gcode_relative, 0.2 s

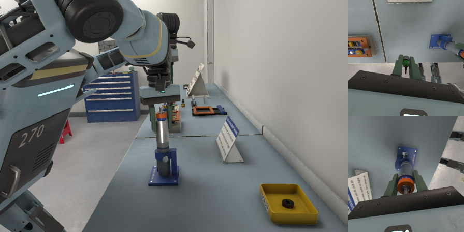R 423 101 169, 1 -1 -100, -91 -41 0, 38. L 425 324 275, -1 0 -100, -18 -98 0, 16. Base. Camera 543 -631 386, -11 96 -25, 99 10 -4

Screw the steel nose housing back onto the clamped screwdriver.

T1 G91 G1 X0.0 Y0.0 Z0.4 A0.0 B0.0 C0.0 S0.5
T2 G91 G1 X0.0 Y0.0 Z0.0 A0.0 B0.0 C0.0 S0.0
